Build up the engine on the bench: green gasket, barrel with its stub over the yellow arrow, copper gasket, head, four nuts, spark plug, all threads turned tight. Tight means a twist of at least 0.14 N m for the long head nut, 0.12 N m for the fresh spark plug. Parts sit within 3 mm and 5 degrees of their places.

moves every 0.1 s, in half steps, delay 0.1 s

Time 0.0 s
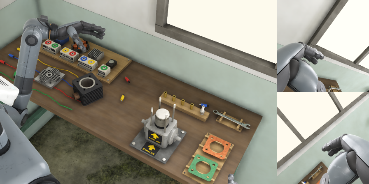C546 R552719378485527595599495516096t517487622i529606624m506607625r482607621e467761300 L459706524582528451448504415096t517513622i529394624m506393625r482393621e380772484

hold
R500500504500498500500
R497502518498494498500
R495504542496486496500
R491506571494476494500e548496518
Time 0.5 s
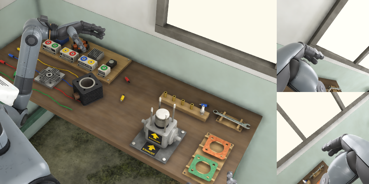C546 R552720381482528594598495520096t517487622i529606624m506607625r482607621e469761301 L459706524582528451448504415096t517513622i529394624m506393625r482393621e380772484

R483508594489466493500e566492527
R474508610487458489500e577482532
R467510617483454485500e585472536
R459514616479452482500e587460539
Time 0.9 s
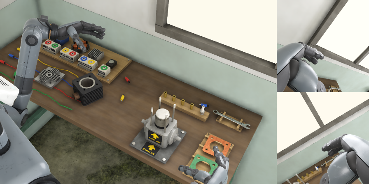C546 R547721403459538583587491548096t517487622i529606623m506607625r482607621e482759306 L459706524582528451448504415096t517513622i529394624m506393625r482393621e380771484

R454518608476452478500e585450539
R455518594474452474500e579440540
R462520575474456474500e571434539
R472522554474462476500e559432534
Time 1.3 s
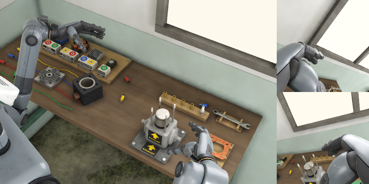C546 R537725422442557558565489575096t517487622i529606623m506607625r482607621e501748315 L459706524582528451448504415096t517513622i529394624m506393625r482393621e380772484

R483522535474468476500e548432526
R492516521478472478500e538436523
R499512508481478483500e525444514
R504508502485486487500e517454509
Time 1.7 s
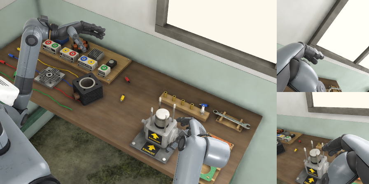C546 R532730431442576530540495591096t517487622i529606623m506607625r482607621e512734322 L459706524582528451448504415096t517513622i529394624m506393625r482393621e380772484

R506506498491492491500e511470507
R504502498496496494500
hold
hold
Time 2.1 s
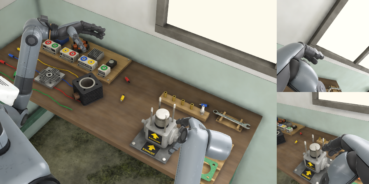C546 R533732430446582519533500595096t517487622i529606623m506607625r482607621e515727323 L459706524582528451448504415096t517513622i529394624m506393625r482393621e380772484

hold
Rm500498500
Rm500481499r501490501
Rm500456486r504458495
Ri500499500m500445464r505437468
Rm500460458r503450449
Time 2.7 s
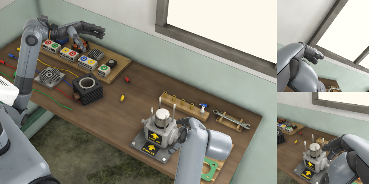C546 R533732430446582519533500594091t517487622i529606623m506583622r484589622e515727323 L459706524582528451448504415096t517513622i529394624m506393625r482393621e380772484

Rm500483470r501479455
hold
Rm500499494r500500492
Rm500500495
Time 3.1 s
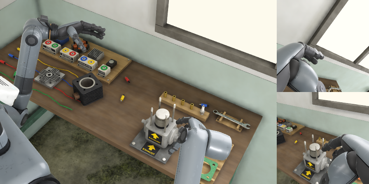C546 R533732431446582519533500594071t517487622i529605624m506544579r487540569e515727323 L459706524582528451448504415096t517513622i529394624m506393625r482393621e380772484

Rm500500497 L502498498
L507496491506504502500
L517490481512510505500e487484519
L526488468519514509500e474472532
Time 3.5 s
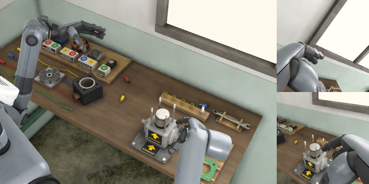C546 R533732431446582519533500594071t517487622i529605624m506544575r487540567e515727323 L459706523582529450446506416096t517513622i529394623m506393625r482393621e380771484

L535488455525518512500e471462540
L540494447531522516500e468452547
L542506443534526521500e462440551
L538520443532526524500e458432549
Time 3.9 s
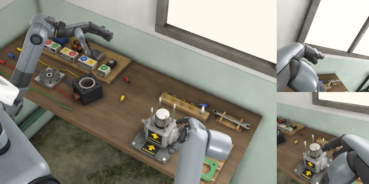C546 R533732431446582519533500594071t517487622i529605624m506544575r487540567e515727323 L466705514571546447435515426096t517513622i529394623m506393625r482393621e374763493

L530534448532526526500e455426544
L521546456530524528500e455420538
L512554469524520528500e456416531
L503558482520518529500e458420523
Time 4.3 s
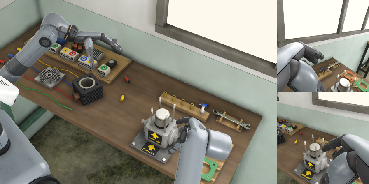C546 R533732431446582519533500594071t517487622i529605624m506544575r487540567e515727323 L473713503548572449418515444096t517513622i529394623m506393625r482393621e364747503

L493558492516514527500e461428515
L488550501514508521500e469438508
L486542505509506517500e472450504
L486530505505504514500e480462502
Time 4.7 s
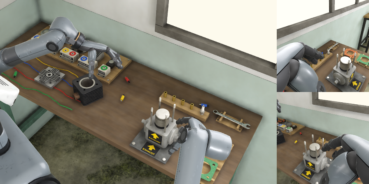C546 R533732431446582519533500594071t517487622i529605624m506544575r487540567e515727323 L471726501527585456411505454096t517513622i529394623m506393625r482393621e356731506

L490516505503502508500e490476501
hold
L500500500
hold
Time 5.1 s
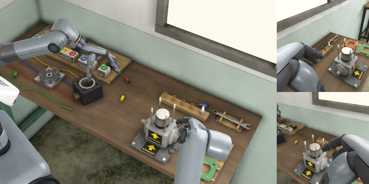C546 R533732431446582519533500594071t517487622i529605624m506544575r487540567e515727323 L469731502520588457410500456096t517513622i529394623m506393625r482393621e353725507

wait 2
Lt500503499i500496498m500499499
Lt500510495i501489494m500492496r500496498
Lt500517491i502483490m500488493r499492495
Lt500520487i502481487m500481487r498483489
Lt500514489i502483486m500487490r498482486
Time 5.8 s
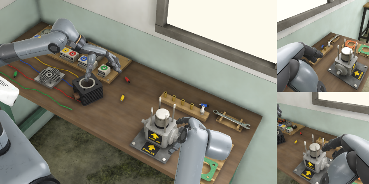C546 R533732431446582519533500594071t517487622i529605624m506544575r487540567e515727323 L469731502520588457410500456096t517523617i530387620m506386621r482389619e353725507

Lt500508493i501491490m500491493
Lm500494495r499493494
Lr500496497
hold
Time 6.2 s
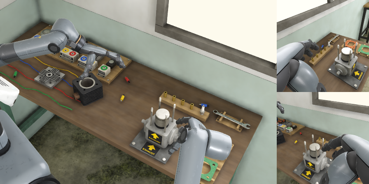C546 R533732431446582519533500594071t517487622i529605624m506544575r487540567e515727323 L469731502520588457410500456096t517537607i532371607m506371610r480371605e353725507

B498500507
B494500519
R496498500 B489500535
L492498501 B484499549
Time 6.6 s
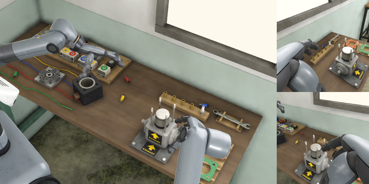C546 R532732433445582518531500595071t517487622i529605624m506544575r487540567e515727325 L466731503521588458411499454096t517537607i532370606m506369608r479369604e350725505

R494496502500498500500 B481499560
R496498502 B479499566
B477498570
B476498572
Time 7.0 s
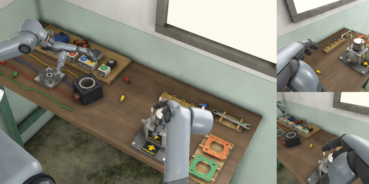C546 R515732449443582508513500599071t517487622i529605624m506544575r487540567e518727341 L438731507528588462420500440096t517537607i532370606m506369608r479369604e324725489

L498498498502498500500 B477498570
R498498498 B478499564
L502500500500500500500 B481499557
B484499548
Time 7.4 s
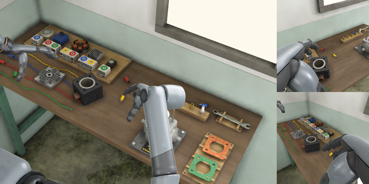C546 R491732465443582495491500600071t517487622i529605624m506544575r487540567e518727360 L403730505536588470436500423096t517537607i532370606m506369608r479369604e296725462

B488499536
R504502500 B493500521
hold
R506502500 L506500502 B507500500
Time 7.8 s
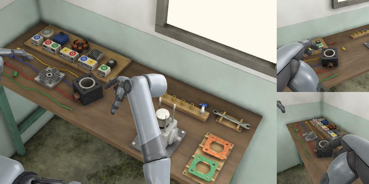C546 R477732471444582488480500598071t517487622i529605624m506544575r487540567e516727370 L386730500539588474445500417096t517537607i532370606m506369608r479369604e283725446

B519500499
R502502506 B531500500
B542500501
B550500502
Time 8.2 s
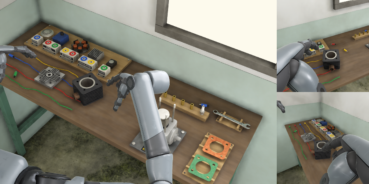C546 R480731477444582489480500598071t517487622i529605624m506544575r487540567e518727376 L389730507539588474445501417096t517537607i532370606m506369608r479369604e286725454

B557500502
B561500501
B563500501
B562500501
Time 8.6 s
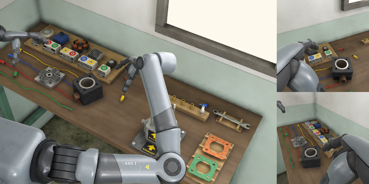C546 R488732501444582489480500598071t517487622i529605624m506544575r487540567e526727400 L397730531539588474445500417096t517537607i532370606m506369608r479369604e294725477

B559500501
B553500500
B545500500
B535500500
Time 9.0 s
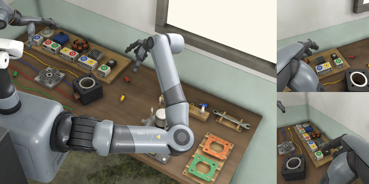C546 R495732524443582488480500598071t517487622i529605624m506544575r487540567e534727425 L404731554539588474445500417096t517537607i532370606m506369608r479369604e302725501

B524500500
B512500500
hold
hold
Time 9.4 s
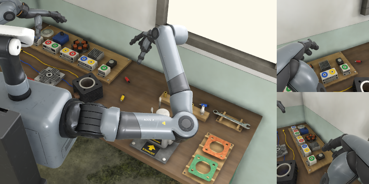C546 R500732538443582488480500598071t517487622i529605624m506544575r487540567e538727436 L409731567539588474445500417096t517537607i532370606m506369608r479369604e306725512

hold
hold
hold
hold
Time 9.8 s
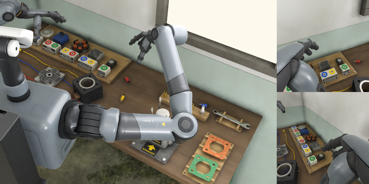C546 R500732537444582488480500598071t517487622i529605624m506544575r487540567e538727436 L408730566539588474445500417096t517537607i532370606m506369608r479369604e306725512

hold
hold
B500500497
B499500488
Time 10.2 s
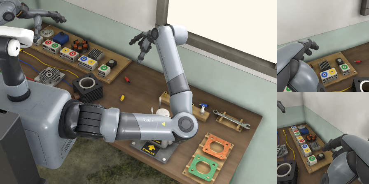C546 R500732537444582488480500598071t517487622i529605624m506544575r487540567e538727436 L408730566539588474445500417096t517537607i532370606m506369608r479369604e306725512

B497500475
B496500462
R504498494 L504498496 B495500452
R504500496 B495500444
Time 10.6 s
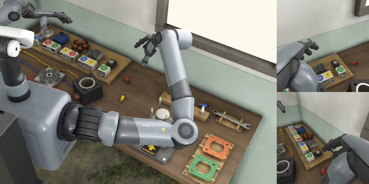C546 R506732530443582492486500599071t517487622i529605624m506544575r487540567e538727426 L417731565538588472440500420096t517537607i532370606m506369608r479369604e311725517

B494500437
R500500500 L502500500 B493500431
B492501426
B492501423
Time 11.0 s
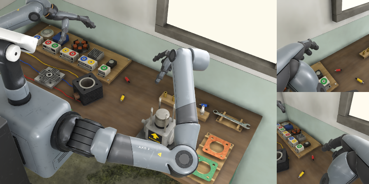C546 R522732507442582503505500600071t517487622i529605624m506544575r487540567e534727399 L441731559532588465426500433096t517537607i532370606m506369608r479369604e329725532

B492501422
R500500498 B493501425
B493501428
B493501434
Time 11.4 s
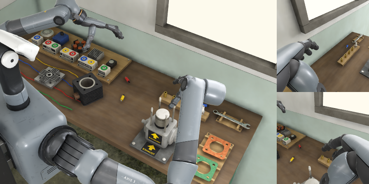C546 R536732474445582516528500596071t517487622i529605624m506544575r487540567e522727367 L469730543522588459412500452096t517537607i532370606m506369608r479369604e353725544

B494500441
B495500449
R500500504 L498500502 B496500459
B497500470
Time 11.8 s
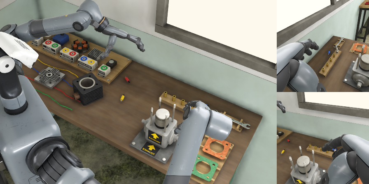C546 R541732447449582527546500589071t517487622i529605624m506544575r487540567e507727345 L488730527514588455405500469096t517537607i532370606m506369608r479369604e375725550

B498500482
R498500502 L498500502
R498500504 L498500504
hold
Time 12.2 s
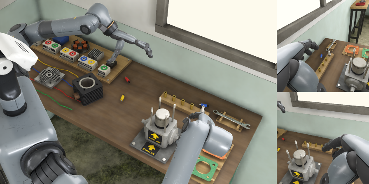C546 R542732438450582530551500586071t517487622i529605624m506544575r487540567e501727338 L494730521511588455403500476096t517537607i532370606m506369608r479369604e382725551

hold
hold
R500498498
hold
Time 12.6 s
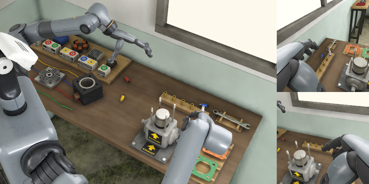C546 R542732439450582529551500586071t517487622i529605624m506544575r487540567e502727338 L494731522512588454403500475096t517537607i532370606m506369608r479369604e381725551

hold
hold
R510518499 L490506505502508500500t500495503i499505505m500506505r501506505
R522538500500502502500 L477512508504516498500t500492507i499511509m500512509r501511509
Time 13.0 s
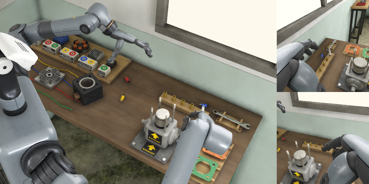C546 R542732439451582529551500586071t517487622i529605624m506544575r487540567e502727338 L493731522511588455403500476096t517536607i532371607m506369608r480369604e381725551

R534560501500504506500 L465520513506524498500t500489509i499512510m500512510r501512510
R544576501500504506500 L457528517508530497500i500503501m500501500r501506505
R548582500498502504500 L453530520508532497500t500488507i500507503m500503501r500504503
R548582500498502504500 L453530520508534497500t500500501i500503502m500503502
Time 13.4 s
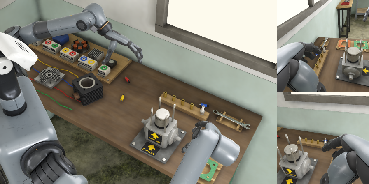C546 R550746439448580531553502585071t517487622i529605624m506544575r487540567e502732341 L485736525504590458400503496096t517525616i531381615m506379615r481381614e376727549

R548580500500504506500 L451530520508534497500t500501499i500502502
R550580500500506506500 L451528518508534497500t500502498i500501501m500503502r500501501
R550580500498504504500 L451528518508534497500i500500501m500501500r500501500
R548582500498504504500 L453530518508534497500r500500499
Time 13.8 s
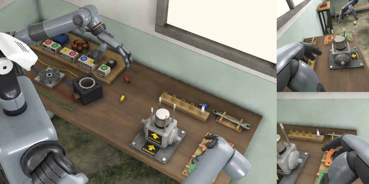C546 R561764440445577532555505584071t517487622i529605624m506544575r487540567e505739348 L474742530496593463403505522096t517523617i530384617m506383618r481383615e370732547

R548582500498504504500 L453530518508534499500m500499500r500499500
R546578498500504504500 L451530518508534499500r500499500
R538562499500504502500 L451528518510534497500i500500499
R528544500 L451528518510534497500
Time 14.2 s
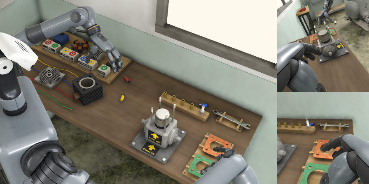C546 R571782440442574533556507582071t517487622i529605624m506544575r487540567e508744359 L463749534489595471412505547096t517523617i530384618m506382618r481382615e367736545

R514522499498502500500 L451530518508534497500
L451530518508534497500
L451530516508534499500
L453528516508532499500
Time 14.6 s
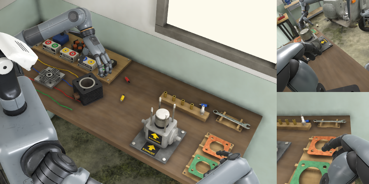C546 R574786441442574533557508582071t517487622i529605624m506544575r487540567e509745364 L452756538485597480427503568096t517523617i530384617m506382618r481383615e364739542

L463522515508526497500
L473516510506518500500
L486508505502510500500
L496502500
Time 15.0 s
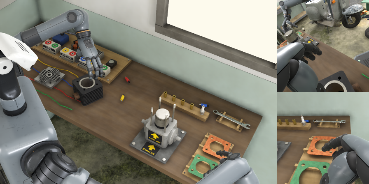C546 R574786440442574534557508582071t517487622i529605624m506544575r487540567e509745364 L445760541484598487440500580096t517523617i530384617m506382618r481383615e361740541

hold
hold
R494530504500498500500
R489558507500496500500
R490560507
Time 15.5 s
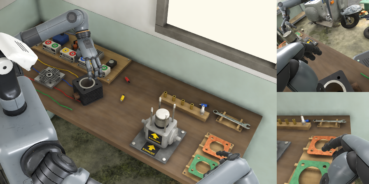C546 R573788441442574533557508582071t517487622i529605624m506544575r487540567e509746365 L444760541484598487441500580096t517523617i530384617m506382618r481383615e361740541

R496544502
R498524500
hold
hold
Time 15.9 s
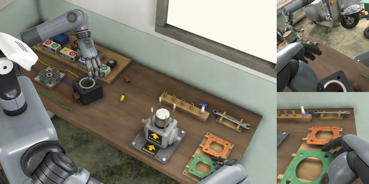C546 R572798442442574533556507583071t517487622i529605624m506544575r487540567e508749368 L445760541484598487441500580096t517523617i530384617m506382618r481383615e361740541

R500502500
Rt500503501i499492502
Rt500505501i499490501
Rt500505501i499492501
Rt499500500i500499500
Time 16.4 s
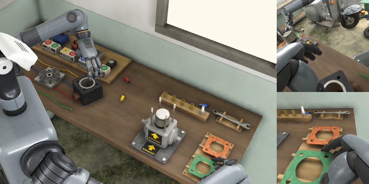C546 R572798442442574533556507583066t517489623i528599625m506544575r487540567e508749368 L444760541484598487441500580096t517523617i530384617m506382618r481383615e361740541

Rt500505502i500494502m500500499r500500499
Rt500511503i499488502m500500497r500500497
Rt501515503i499485502
Rm500500497r500500497
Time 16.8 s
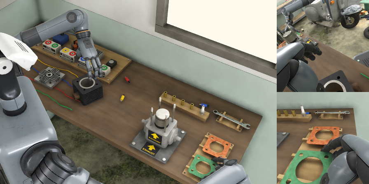C546 R572798442442574533556507583064t517490623i528597625m506544574r487540565e508749368 L444760541484598487441500580096t517523617i530384617m506382618r481383615e361740541

Rt501516503i499484501m500500497r500500497
Rm500500497r500500497
Rm500500497r500500497
hold
R500500500m500500497r500501497e504494498
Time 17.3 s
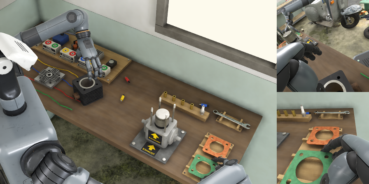C546 R572798442442574533556507583062t517491623i528596625m506544569r487540560e508749368 L444760541484598487441500580096t517523617i530384617m506382618r481383615e361740541

R500494500
R500490500m500500497
R500486500m500500497r500501499
hold
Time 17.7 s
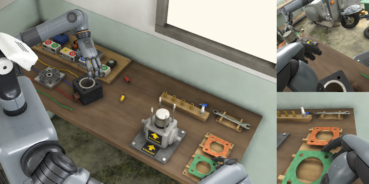C546 R572797442442574533556508583062t516491623i528595625m506544566r487541558e508748367 L445760541484598487441500580096t517523617i530384617m506382618r481383615e361740541

hold
hold
hold
Rt501512503i499489501m500501500r500501499
Rt501504501i500496501m500501500r500501500
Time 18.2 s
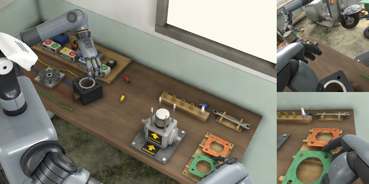C546 R572796442442574533556508583062t516491623i528595625m506544564r487542557e508747366 L445760541484598487441500580096t517523617i530384617m506382618r481383615e361740541

Rt501500500i500501500m500499500r500499500
Rt500495499i501505500m500499500r500499501
Rt499494498i500505499
Rt499496499i500504500
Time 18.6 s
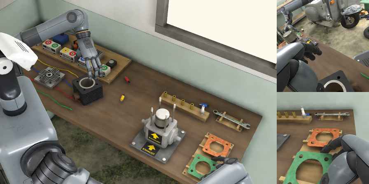C546 R572796442442574533556508583061t517492623i528595625m506544564r487542557e508747366 L444760541484598487441500580096t517523617i530384617m506382618r481383615e361740541

Rt500495499i501507499m500500502r500500501
Rt501497499i501507498m500500506r500499505
Rt501499500m500499507r500498506
Ri500502499m500500506r500499506
